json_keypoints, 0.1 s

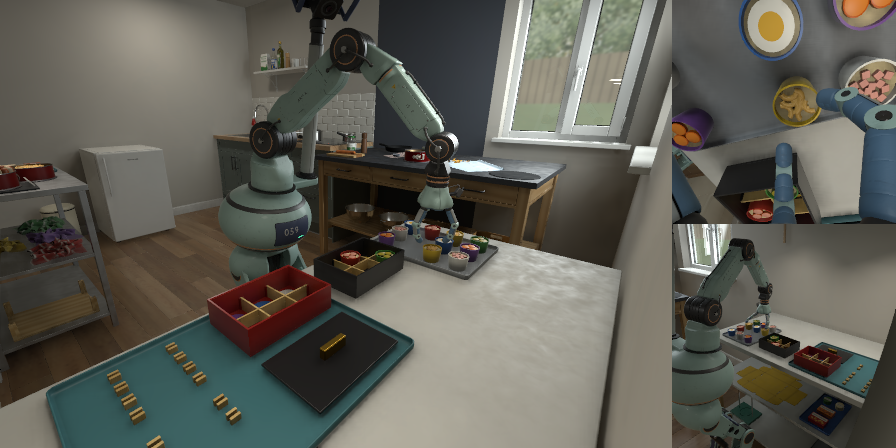R 489 151 857, -4 4 -100, 67 -74 -5, 113, tips 0 -111 126, 35 21 146, -36 21 146. Base. Camera 882 -679 1194, -64 69 -33, 73 68 0
{"arm": {"points": [493.0, 146.5, 976.8, 443.8, 200.4, 860.7, 533.2, 102.3, 853.4], "thumb": [0.0, -111.4, 126.5], "index": [35.3, 20.5, 146.5], "middle": [-35.7, 20.6, 146.4]}, "base": [0.0, 0.0, 0.000]}

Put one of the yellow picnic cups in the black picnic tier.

{"arm": {"points": [495.0, 148.9, 966.8, 445.9, 203.0, 850.7, 535.3, 104.5, 843.4], "thumb": [0.0, -111.5, 126.4], "index": [35.3, 20.7, 146.4], "middle": [-35.8, 20.6, 146.3]}, "base": [0.0, -0.2, 0.000]}
